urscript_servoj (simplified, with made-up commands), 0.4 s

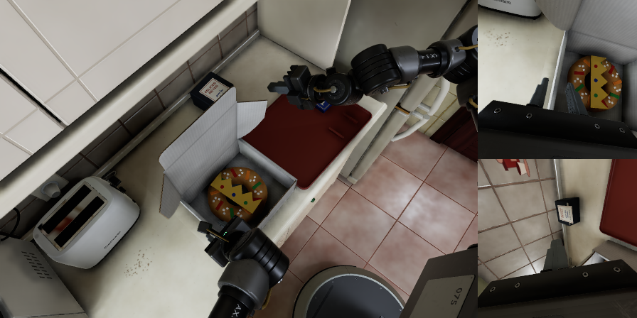R joints 111 49 -97 108 -56 -32 46, 690 -301 247, 87 7 -49, -49 -4 -87, 0. L joints 117 13 -112 111 -69 -18 3, 596 93 126, 60 -3 -80, -6 -100 0, 35. Torso joints 697. Base. Camera 399 145 908, 32 -29 -90, -79 -61 -8
right: servoj([1.9453, 0.8617, -1.6852, 1.8814, -0.9840, -0.5541, 0.8068])
right: rq_move(255)
left: servoj([2.0390, 0.2316, -1.9463, 1.9316, -1.2008, -0.3111, 0.0516])
left: rq_move(174)
set_torso([0.697])
set_base([0.000, 0.000, 0.0000])

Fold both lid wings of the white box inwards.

right: servoj([1.9436, 0.8633, -1.6856, 1.8830, -0.9822, -0.5557, 0.8062])
left: servoj([2.1111, 0.4136, -1.8991, 2.0195, -1.1691, -0.3132, 0.1355])
left: rq_move(255)
set_torso([0.698])
set_base([0.000, 0.000, 0.0001])
